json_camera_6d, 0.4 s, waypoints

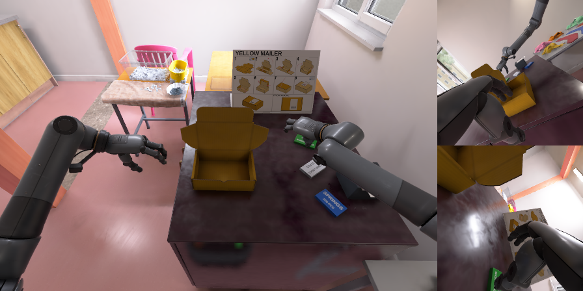R 311 -36 763, 19 24 95, -67 -68 30, 77, tips 17 0 123, 28 93 125, 6 94 124, -13 40 67. L -216 58 617, 37 60 71, -91 39 15, 72, tips 17 -3 123, 28 -91 125, 6 -91 125, -13 -41 67. Base. Head 0 46. Camera 1476, 0 -70 -72
{"right": {"position": [0.311, -0.036, 0.763], "rotation": [-0.716, 0.698, -0.027, -0.671, -0.676, 0.304], "gripper": 0.077, "thumb": [0.017, 0.000, 0.123], "index": [0.028, 0.093, 0.125], "middle": [0.006, 0.094, 0.124], "ring": [-0.013, 0.040, 0.067]}, "left": {"position": [-0.216, 0.058, 0.617], "rotation": [0.190, 0.701, -0.687, -0.910, 0.389, 0.146], "gripper": 0.072, "thumb": [0.017, -0.003, 0.123], "index": [0.028, -0.091, 0.125], "middle": [0.006, -0.091, 0.125], "ring": [-0.013, -0.041, 0.067]}, "base": [0.000, 0.000, 0.000], "head": [0.000, 0.802]}

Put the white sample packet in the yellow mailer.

{"right": {"position": [0.369, 0.023, 0.723], "rotation": [-0.844, 0.457, -0.281, -0.531, -0.637, 0.559], "gripper": 0.077, "thumb": [0.017, 0.000, 0.123], "index": [0.028, 0.093, 0.125], "middle": [0.006, 0.094, 0.124], "ring": [-0.013, 0.040, 0.066]}, "left": {"position": [-0.216, 0.058, 0.617], "rotation": [0.190, 0.701, -0.687, -0.910, 0.389, 0.146], "gripper": 0.072, "thumb": [0.017, -0.003, 0.123], "index": [0.028, -0.091, 0.125], "middle": [0.006, -0.090, 0.125], "ring": [-0.013, -0.041, 0.067]}, "base": [0.000, 0.000, 0.000], "head": [0.000, 0.801]}
